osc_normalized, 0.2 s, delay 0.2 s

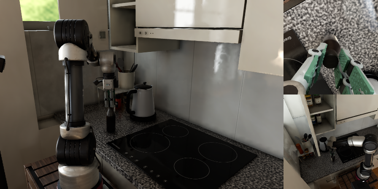R 588 197 169, 1 1 -100, 67 74 1, 27. Camera -35 -820 587, 61 73 -30, 77 -64 0

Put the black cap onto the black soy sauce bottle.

[0.000, 0.000, 0.000, 0.000, 0.000, 0.000, 0.31]
